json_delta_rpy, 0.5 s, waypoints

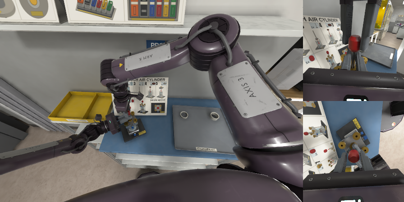R 471 58 230, 0 -1 -100, -97 25 0, 34. L 471 55 190, 33 -94 -4, -94 -33 0, 11. Base. Camera 133 -12 703, 64 -12 -76, -19 -98 0

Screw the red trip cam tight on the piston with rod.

{"right": {"position": {"x": 0.5, "y": -0.6, "z": 0.8}, "rotation": {"roll": 0.0, "pitch": 0.2, "yaw": 60.5}}, "left": {"position": {"x": 0.3, "y": -0.2, "z": 0.3}, "rotation": {"roll": -0.3, "pitch": 0.0, "yaw": 0.6}, "grip": 0.00}}
